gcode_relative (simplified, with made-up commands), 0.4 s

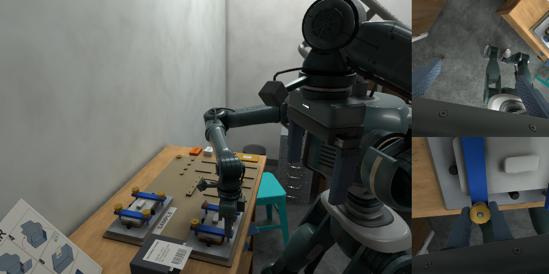R 379 -6 74, 0 0 -100, -36 -93 0, 27. L 331 302 435, 0 0 -100, 0 -100 0, 110. Base. Camera 549 628 649, -16 -91 -39, -98 18 -3

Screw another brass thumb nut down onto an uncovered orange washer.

T1 G91 G1 X0.3 Y-0.6 Z-0.1 A0.3 B-0.2 C-41.0 S23.3
